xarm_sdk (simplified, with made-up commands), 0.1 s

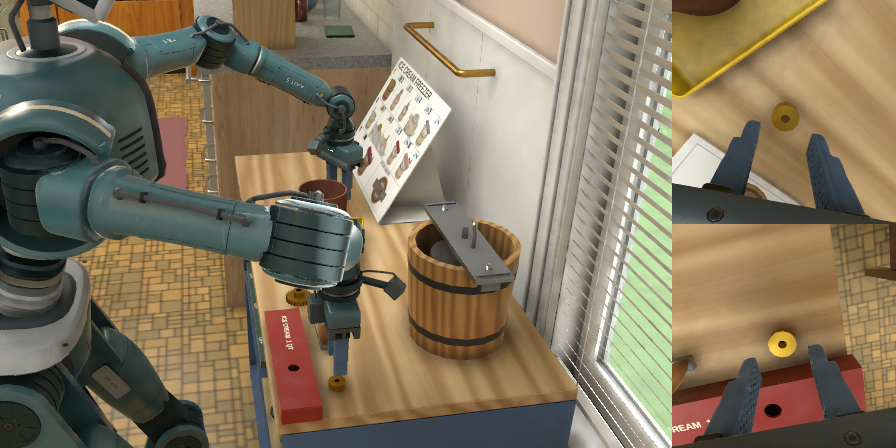R 404 -121 62, -1 0 -100, -1 -100 0, 40. L 514 474 62, 1 0 -100, -47 88 0, 40. Base. Camera 233 -1047 786, 16 87 -46, 98 -17 1
right.set_servo_cartesian([404.3, -121.5, 61.9, -179.8, 0.3, -0.4])
right.set_gripper_position(313)
left.set_servo_cartesian([514.4, 474.1, 62.2, -179.9, 0.3, -152.0])
left.set_gripper_position(307)
base.move(0.0, 0.0, 0.0)

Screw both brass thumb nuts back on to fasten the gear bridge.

right.set_servo_cartesian([404.3, -121.5, 48.9, -179.8, 0.3, -0.5])
left.set_servo_cartesian([513.8, 473.3, 48.1, -179.9, 0.3, -152.1])
base.move(0.0, 0.1, 0.0)
